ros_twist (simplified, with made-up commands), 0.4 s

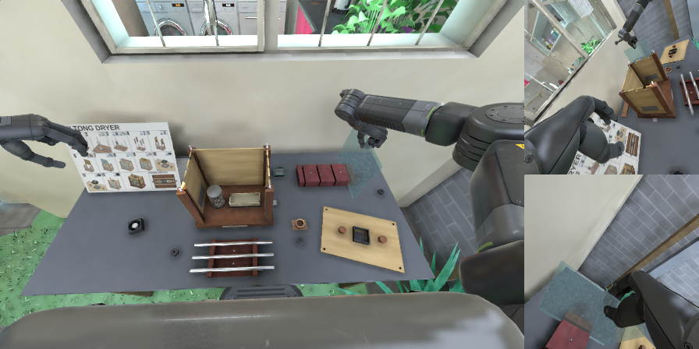R 553 -405 209, 0 -13 -99, 0 -99 13, 0, tips 15 39 124, 23 54 125, 6 54 126, -10 40 63, -21 39 57. L 379 449 372, 12 -17 -98, -56 80 -20, 40, tips 15 -19 124, 24 -74 126, 6 -74 125, -10 -40 66, -22 -39 60. Base. Head -2 54. Camera 66 -1 712, 58 -2 -81, -3 -100 0

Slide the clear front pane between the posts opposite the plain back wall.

right_twist: {linear: {x: 0.000, y: 0.000, z: 0.078}, angular: {x: 0.00, y: 0.00, z: 0.00}}
right_gripper: {position: 0.000}
right_thumb: {thumb_x: 0.000, thumb_y: 0.000, thumb_z: 0.000}
right_index: {index_x: 0.000, index_y: 0.000, index_z: 0.000}
right_middle: {middle_x: 0.000, middle_y: -0.003, middle_z: -0.001}
right_ring: {ring_x: 0.000, ring_y: 0.000, ring_z: -0.011}
right_little: {little_x: 0.000, little_y: 0.001, little_z: -0.007}
left_twist: {linear: {x: 0.001, y: -0.001, z: 0.000}, angular: {x: 0.00, y: 0.00, z: 0.00}}
left_gripper: {position: 0.040}
left_thumb: {thumb_x: 0.000, thumb_y: 0.000, thumb_z: 0.000}
left_index: {index_x: 0.000, index_y: 0.000, index_z: 0.000}
left_middle: {middle_x: 0.000, middle_y: 0.000, middle_z: 0.000}
left_ring: {ring_x: 0.000, ring_y: 0.000, ring_z: 0.000}
left_little: {little_x: 0.000, little_y: 0.000, little_z: 0.000}
cmd_vel: {linear: {x: 0.000, y: 0.000}, angular: {z: 0.000}}
head: {pan: 0.00, tilt: 0.00}
